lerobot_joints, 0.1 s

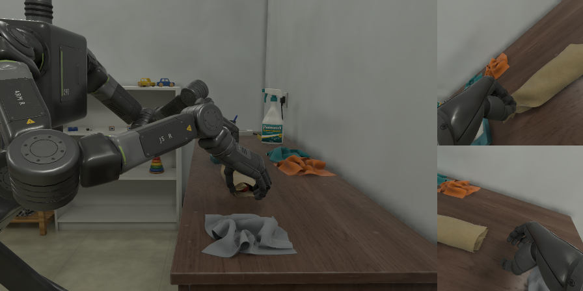R joints 42 43 -44 104 46 -60 53, 530 -155 853, 0 42 -91, 100 -1 0, 40, tips 15 20 124, 21 75 126, 4 75 125, -13 75 122, -27 77 109. L joints 41 32 -38 111 25 -91 43, 508 169 869, 0 0 -100, -100 0 0, 0, tips 14 -40 124, 20 -47 125, 4 -50 125, -12 -47 122, -28 -49 109. Torso joints 276. Base. Camera 429 -964 1108, 5 98 -18, 100 -4 1
{"right_j1.pos": 42.2, "right_j2.pos": 43.3, "right_j3.pos": -44.5, "right_j4.pos": 103.9, "right_j5.pos": 46.4, "right_j6.pos": -59.9, "right_j7.pos": 53.1, "right_grip.pos": 42, "right_thumb_x.pos": 15.1, "right_thumb_y.pos": 19.7, "right_thumb_z.pos": 124.4, "right_index_x.pos": 20.9, "right_index_y.pos": 74.6, "right_index_z.pos": 125.6, "right_middle_x.pos": 4.2, "right_middle_y.pos": 74.6, "right_middle_z.pos": 125.0, "right_ring_x.pos": -12.9, "right_ring_y.pos": 74.9, "right_ring_z.pos": 121.9, "right_little_x.pos": -27.3, "right_little_y.pos": 76.8, "right_little_z.pos": 109.0, "left_j1.pos": 40.8, "left_j2.pos": 31.6, "left_j3.pos": -38.1, "left_j4.pos": 111.2, "left_j5.pos": 24.9, "left_j6.pos": -90.6, "left_j7.pos": 42.6, "left_grip.pos": 0, "left_thumb_x.pos": 13.8, "left_thumb_y.pos": -40.0, "left_thumb_z.pos": 124.1, "left_index_x.pos": 19.5, "left_index_y.pos": -47.5, "left_index_z.pos": 124.6, "left_middle_x.pos": 4.0, "left_middle_y.pos": -49.6, "left_middle_z.pos": 125.1, "left_ring_x.pos": -12.5, "left_ring_y.pos": -47.2, "left_ring_z.pos": 121.9, "left_little_x.pos": -27.6, "left_little_y.pos": -48.6, "left_little_z.pos": 109.0, "t1.pos": 276.1, "forward.pos": 0.0, "left.pos": 0.0, "turn_left.pos": 0.0}

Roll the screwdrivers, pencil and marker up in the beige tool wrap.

{"right_j1.pos": 42.2, "right_j2.pos": 43.3, "right_j3.pos": -44.5, "right_j4.pos": 103.8, "right_j5.pos": 46.4, "right_j6.pos": -59.9, "right_j7.pos": 53.1, "right_grip.pos": 41, "right_thumb_x.pos": 15.3, "right_thumb_y.pos": 19.4, "right_thumb_z.pos": 124.5, "right_index_x.pos": 21.0, "right_index_y.pos": 73.9, "right_index_z.pos": 125.1, "right_middle_x.pos": 4.2, "right_middle_y.pos": 74.2, "right_middle_z.pos": 125.1, "right_ring_x.pos": -12.9, "right_ring_y.pos": 74.7, "right_ring_z.pos": 121.8, "right_little_x.pos": -27.3, "right_little_y.pos": 76.6, "right_little_z.pos": 109.0, "left_j1.pos": 42.3, "left_j2.pos": 30.7, "left_j3.pos": -38.1, "left_j4.pos": 110.3, "left_j5.pos": 25.3, "left_j6.pos": -91.6, "left_j7.pos": 42.3, "left_grip.pos": 0, "left_thumb_x.pos": 17.1, "left_thumb_y.pos": -60.0, "left_thumb_z.pos": 115.9, "left_index_x.pos": 19.4, "left_index_y.pos": -37.2, "left_index_z.pos": 120.6, "left_middle_x.pos": 4.6, "left_middle_y.pos": -44.0, "left_middle_z.pos": 122.4, "left_ring_x.pos": -12.5, "left_ring_y.pos": -47.6, "left_ring_z.pos": 121.8, "left_little_x.pos": -27.5, "left_little_y.pos": -48.6, "left_little_z.pos": 109.0, "t1.pos": 276.1, "forward.pos": 0.0, "left.pos": 0.0, "turn_left.pos": 0.0}
